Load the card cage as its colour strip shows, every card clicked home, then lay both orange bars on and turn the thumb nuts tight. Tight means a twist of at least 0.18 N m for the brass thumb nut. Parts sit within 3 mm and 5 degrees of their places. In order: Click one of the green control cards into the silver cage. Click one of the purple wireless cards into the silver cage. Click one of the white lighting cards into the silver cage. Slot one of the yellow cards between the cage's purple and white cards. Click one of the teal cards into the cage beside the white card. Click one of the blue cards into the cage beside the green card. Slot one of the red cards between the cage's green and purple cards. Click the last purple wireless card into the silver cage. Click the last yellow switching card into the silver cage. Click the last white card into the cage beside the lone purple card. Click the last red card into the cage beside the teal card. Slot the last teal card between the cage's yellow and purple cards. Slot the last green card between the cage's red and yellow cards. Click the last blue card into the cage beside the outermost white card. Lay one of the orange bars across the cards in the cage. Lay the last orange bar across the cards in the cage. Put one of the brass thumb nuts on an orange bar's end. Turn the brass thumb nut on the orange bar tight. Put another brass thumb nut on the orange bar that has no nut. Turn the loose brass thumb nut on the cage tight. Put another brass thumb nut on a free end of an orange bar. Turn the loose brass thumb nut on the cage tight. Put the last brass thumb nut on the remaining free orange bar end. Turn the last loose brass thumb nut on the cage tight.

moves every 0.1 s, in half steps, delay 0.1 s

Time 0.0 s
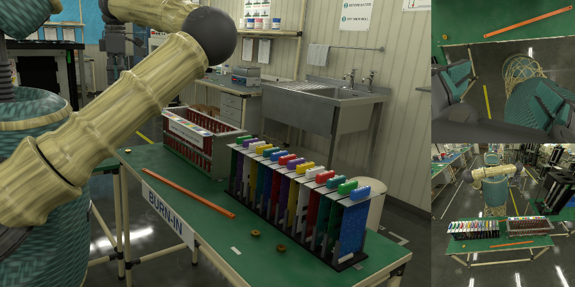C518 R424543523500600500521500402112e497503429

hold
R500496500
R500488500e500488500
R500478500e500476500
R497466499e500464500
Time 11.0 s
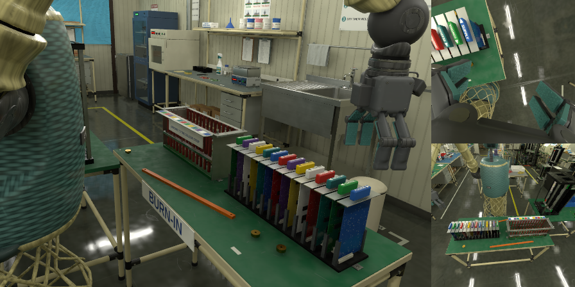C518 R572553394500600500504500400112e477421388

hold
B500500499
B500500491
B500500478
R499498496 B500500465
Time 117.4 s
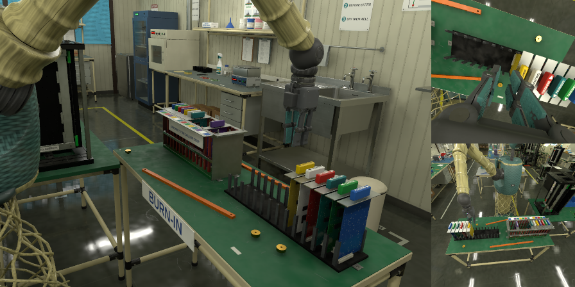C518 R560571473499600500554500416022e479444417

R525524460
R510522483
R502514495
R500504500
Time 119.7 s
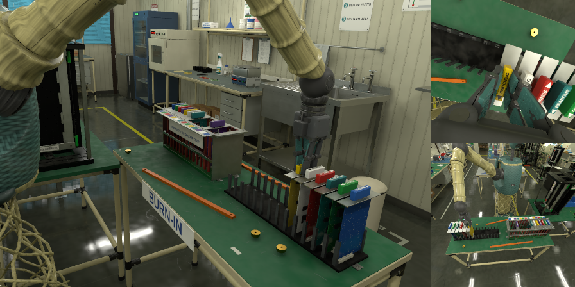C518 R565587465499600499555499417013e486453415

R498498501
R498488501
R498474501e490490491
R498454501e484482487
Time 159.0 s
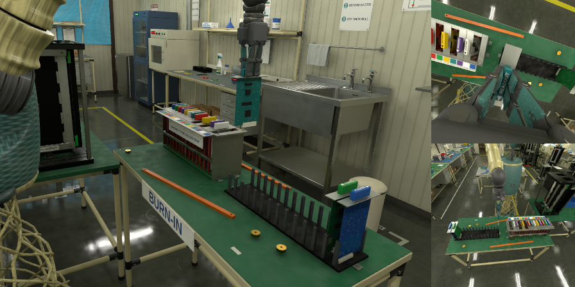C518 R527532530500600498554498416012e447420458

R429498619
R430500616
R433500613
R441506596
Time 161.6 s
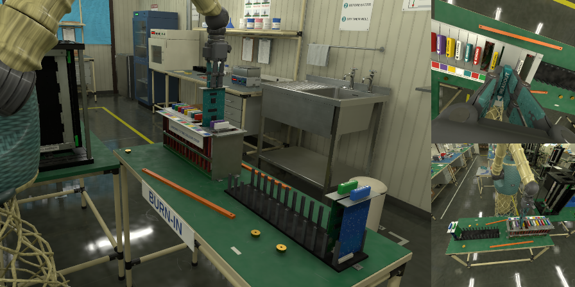C518 R501549573500600499554499416012e439428491

R501588502
R501600502e533538528
R500602500
R500594500
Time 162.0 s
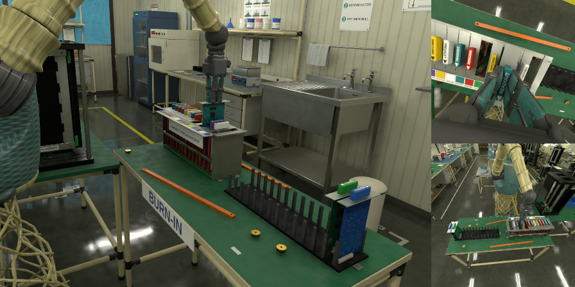C518 R501563573500600498554499416013e444434497

R500574500
R498556501
R498542501
R500538500
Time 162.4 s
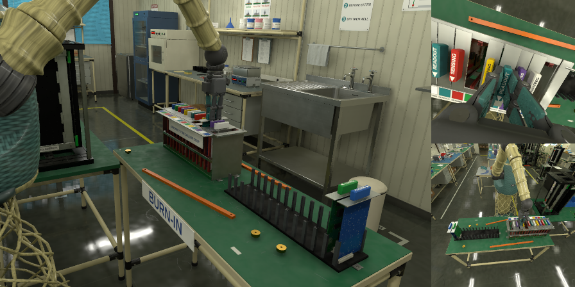C518 R501581573500600499554499416013e449442502

R500532500
R500528500
R500526500
hold
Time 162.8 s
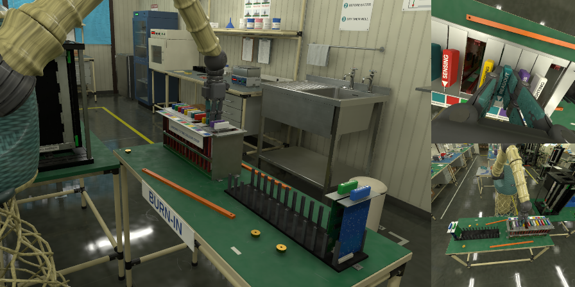C518 R501585573500600499554499416012e450444504

R500520500
hold
R500518500
R500510500
R500504500
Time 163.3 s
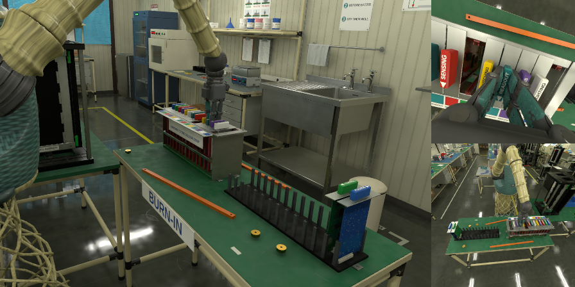C518 R501586573500600499554499416012e451444504

hold
R500504500500500500510
R500504500500500500505
hold
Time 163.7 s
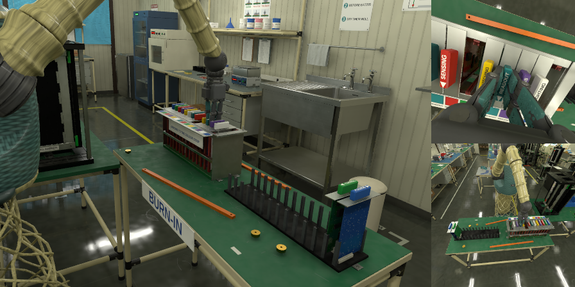C518 R501586573500600499554499416014e450444504

R500504500
R500500500
R500480500
R500456500
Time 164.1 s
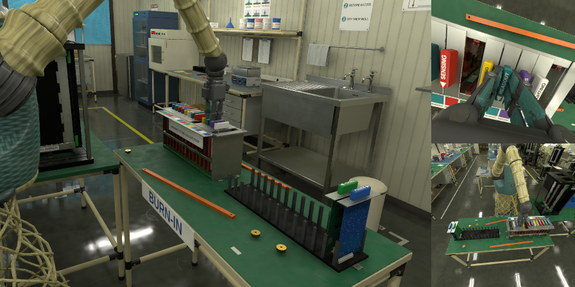C518 R501586573500600499554499416016e450444504

R503430492
R509424479
R529442448
R550466416500498500504
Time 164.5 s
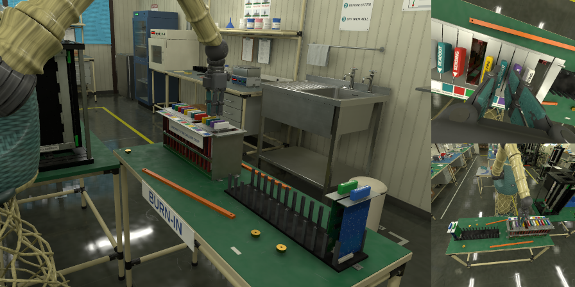C518 R502574571500600499554499416018e447437498

R566486394
R572496383
R571502381
R570502382e541496419
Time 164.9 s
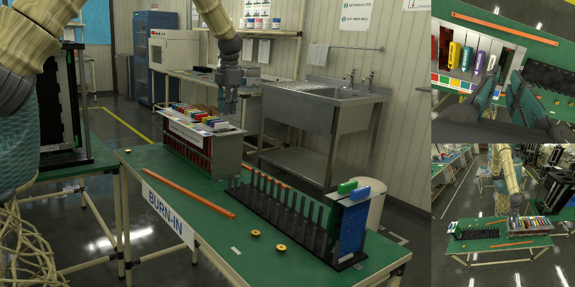C518 R515569550500600499555500417022e454433483

R571500380e540498417
R571500380e536500423
R571500381e534504424
R570500384e533508425
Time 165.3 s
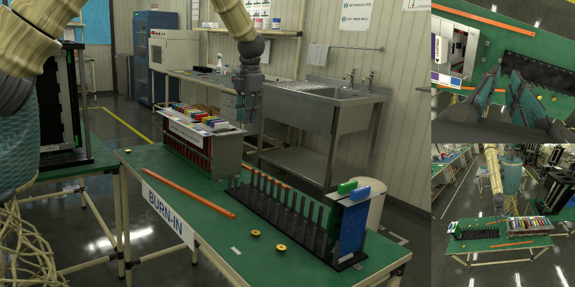C518 R528570528499600500555500417022e462432465

R571500381e530510424
R571500380e530512424
R571500380e528516424
R571500381e527520427
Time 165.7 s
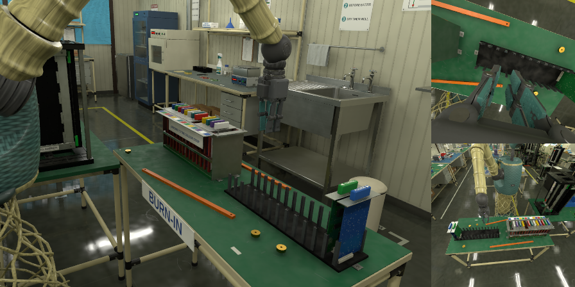C518 R546570499499600500555500417022e469434447

R571502381e528522429
R570500384e526524430
R570500382e525528432
R570500382e523532433
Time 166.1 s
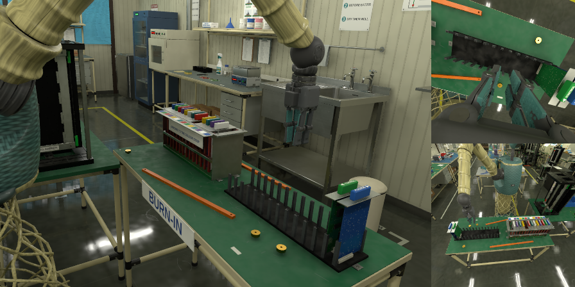C518 R561570473499600500555500417022e476439430

R570500382e524534437
R567504387e524538441
R558512402e524538452
R546520421e522538463
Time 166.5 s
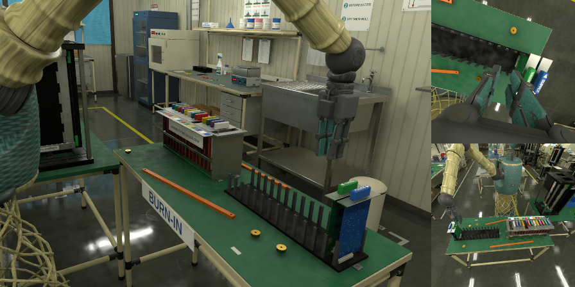C518 R576571448499600500555500417022e481447416

R527522455e519528482
R512522480e513518495
R503514497e507508502
R498506501e504504500
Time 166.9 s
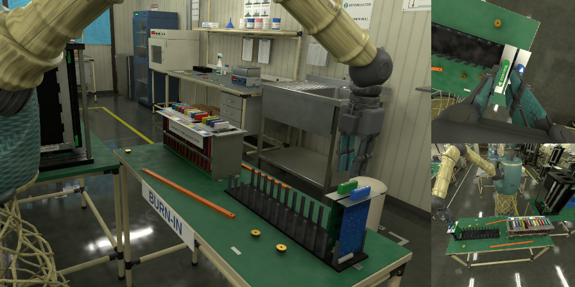C518 R583575436499600500555501417022e485453410

Re503502501
hold
hold
hold
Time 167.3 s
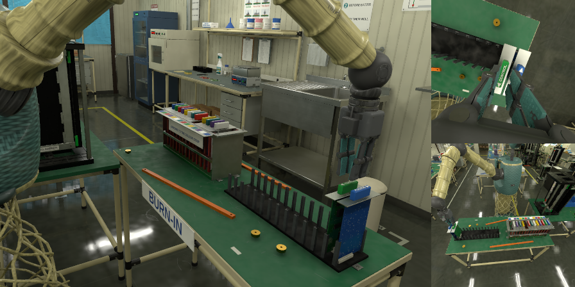C518 R583577436499600499555500417022e485453410

hold
hold
hold
R497498503
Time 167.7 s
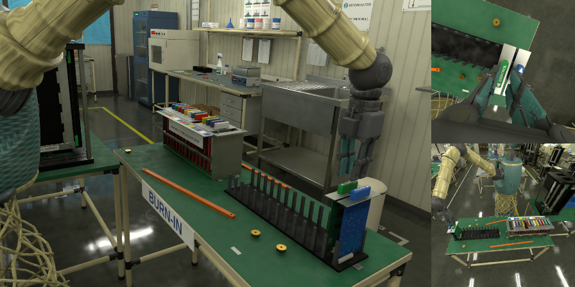C518 R584577435499600499555500417022e485454410

hold
R498498501
hold
hold
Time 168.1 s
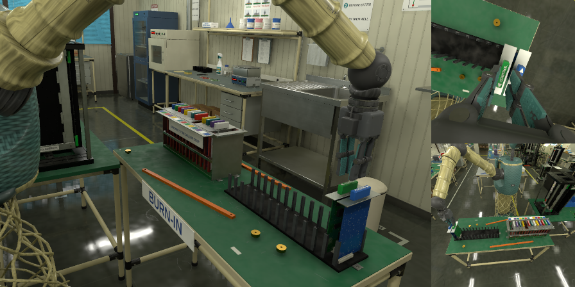C518 R583577436499600499555500417022e485454410

R498524501
R497546503
R497550503498502501500
R501538502
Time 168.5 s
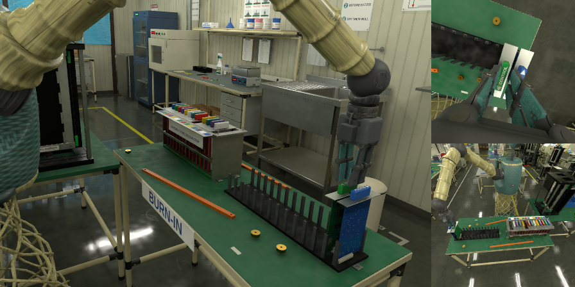C518 R583581436499600499555500417022e487456411

R498520501
R496506501499500498479
hold
R498500501500500500500
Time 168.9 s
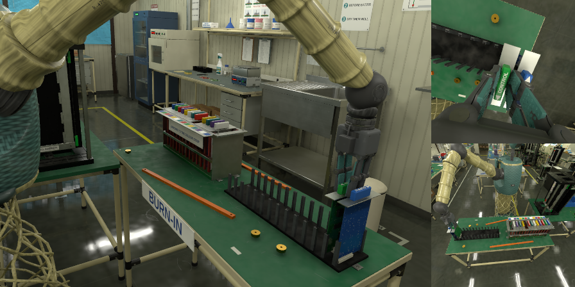C518 R583588436499600498554499416020e489458412

R500500500
R500498500
R498488501e496498491
R498474501
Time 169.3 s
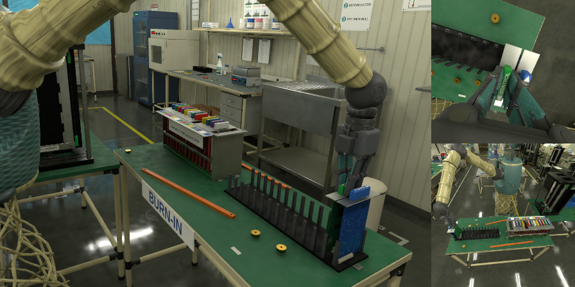C518 R583588436499600499554499416012e489458412

R498456501
R498440501
R499428503
R497422503
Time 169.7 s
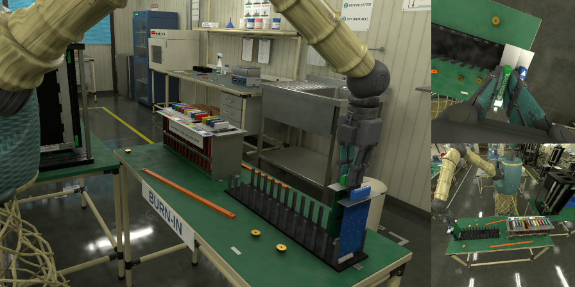C518 R583580436499600499554499416012e486455410

R493406505
R489390511
R478382532
R464386557e453446517
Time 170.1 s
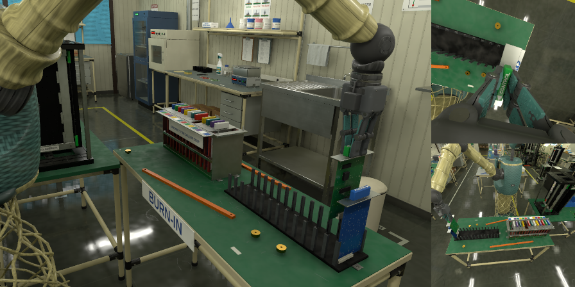C518 R583563436499600499554499416012e479446411

R451402582
R441424596
R435444607
R432458611
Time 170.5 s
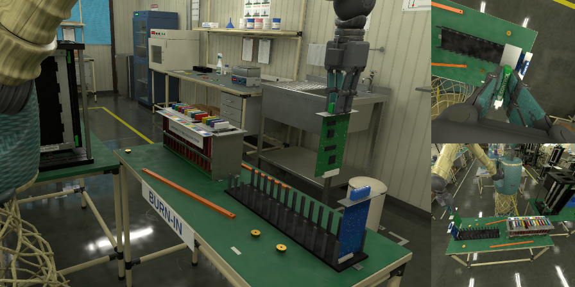C518 R574540452500600498554499416012e469434417

R432472611
R432480615
R430486618e469476553
R430492618
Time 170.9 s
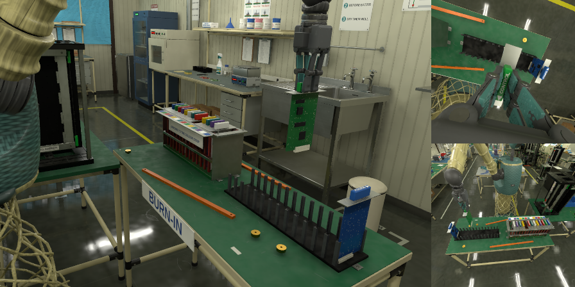C518 R559533476500600498554498416012e460425430

R430496616
R430498616
R430500616
R429500614
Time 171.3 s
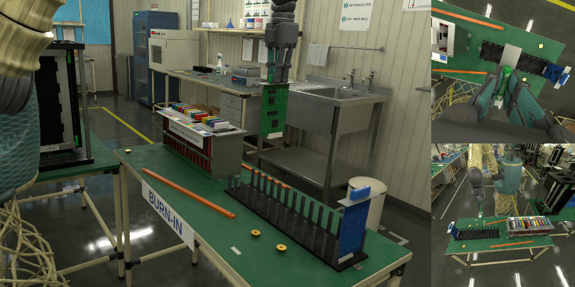C518 R546532498500600498554498416012e453421443

R429500614
R432498615
R432498615e475500562
R432500615e477502561
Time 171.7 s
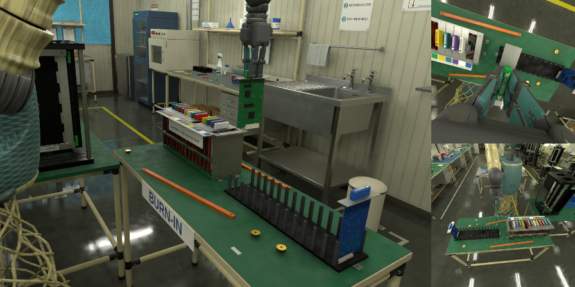C518 R529532526500600498554498416012e446419459

R431500613e472504565
R429498614e469506568
R430498616e468510571
R430498616e468512571
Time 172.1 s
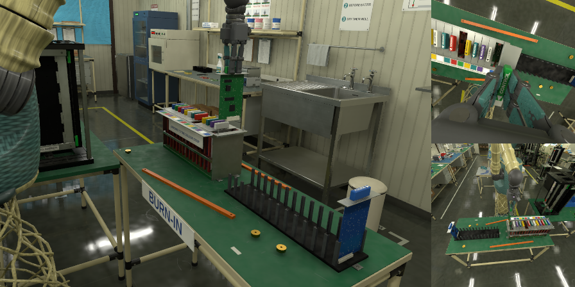C518 R515532550500600498554498416012e439420474

R431500613e470516570
R435500607e471518567
R444504593e475518557
R456510573e483518545
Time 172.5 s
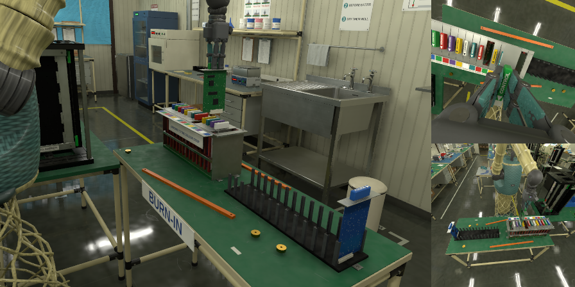C518 R500532575500600497554498416012e432423489

R474514543e492514529
R488516520e498508516
R496512506e500504506
R499506503e501502502
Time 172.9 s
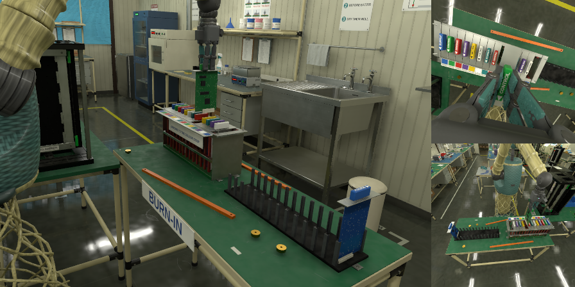C518 R493535586500600498554498416012e430427497

hold
hold
hold
hold
hold
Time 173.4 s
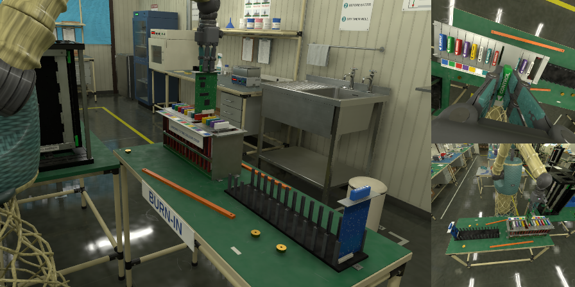C518 R493536586500600498554498416012e430427498

hold
R498498501
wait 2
R500498500
hold
R499510498
R499532498
R498546501503498501500
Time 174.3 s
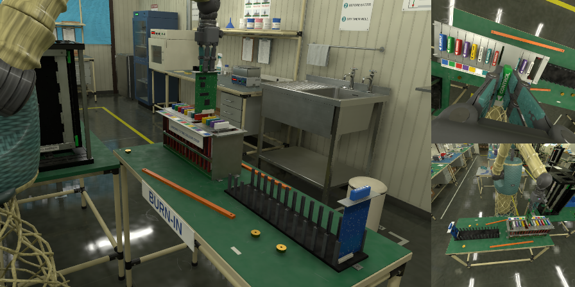C518 R493536586500600498554498416012e430427498

R499548503
R500540500500500500500
R499532498
R498518501
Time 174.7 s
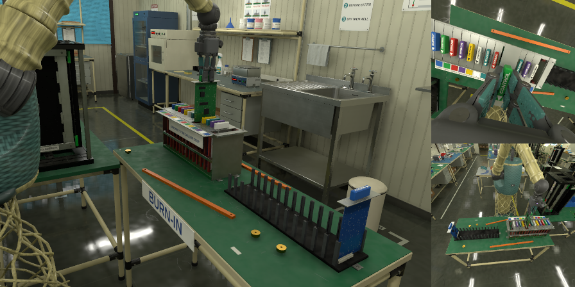C518 R493546586499600499555499416012e433430500

R498508501
hold
hold
R500528500
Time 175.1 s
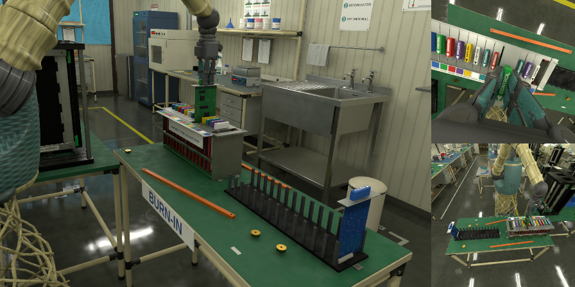C518 R493549586500600499555499416012e433431501

R500560500
R501588502
R501600502
R500602500
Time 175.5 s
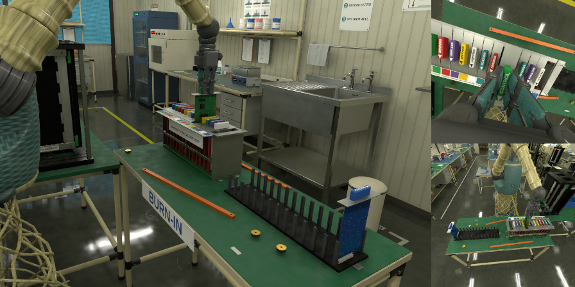C518 R493557586500600499555499416013e436435505

R500594500
R500574500
R500554500
R500542500
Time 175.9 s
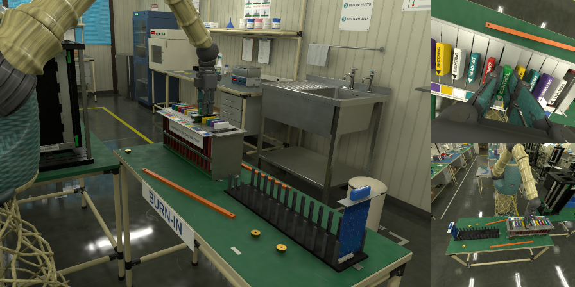C518 R493580586499600498555499416012e441443512

R500536500
R500530500
R500526500
R500524500
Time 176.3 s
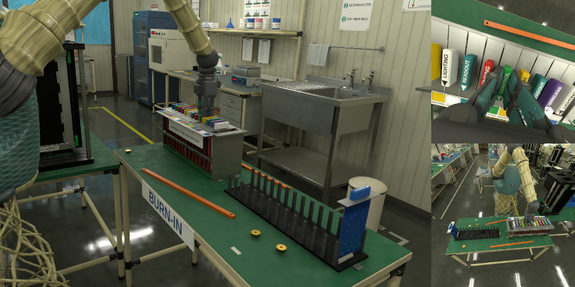C518 R493585586499600499555499416012e442446514

hold
hold
R501512502
R501504502
hold
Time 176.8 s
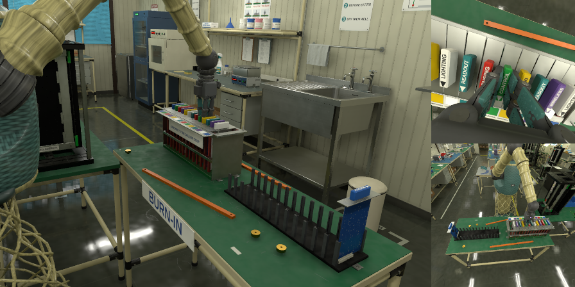C518 R493586586500600499555499416012e442447514

R502504499500500500510
R502504499500500500505
hold
hold
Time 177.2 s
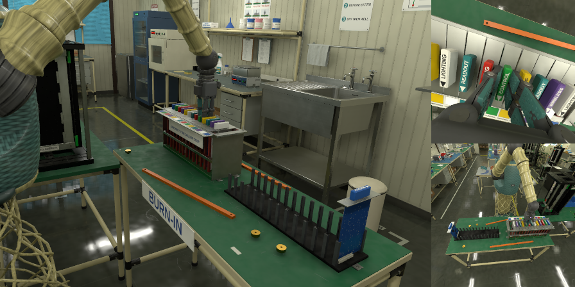C518 R493586586500600499555499416019e442446514

R500500500
R500480500
R500458500
R502434495500502500500
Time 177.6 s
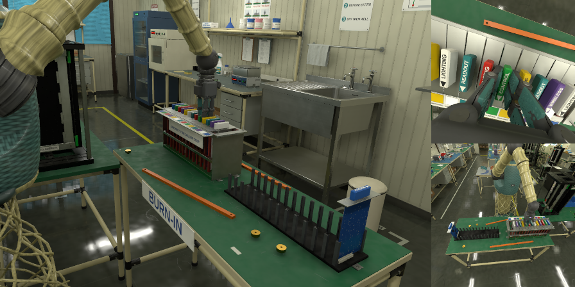C518 R493585586500600499555499416017e442446513

R507428484500508500500
R525442456500526500500
R545462424498544501504
R562482400499556503500
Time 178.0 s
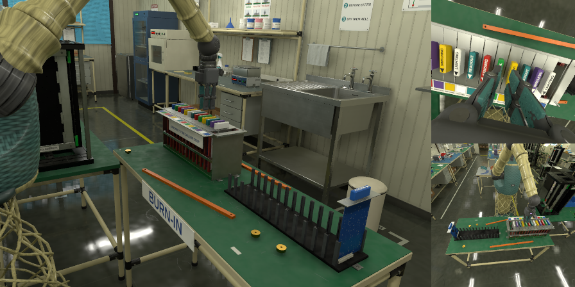C518 R494573584500600499550499414018e438438507

R569494387501562502500
R568502385500566500500
R568500385497566499500
R570500384498566501500
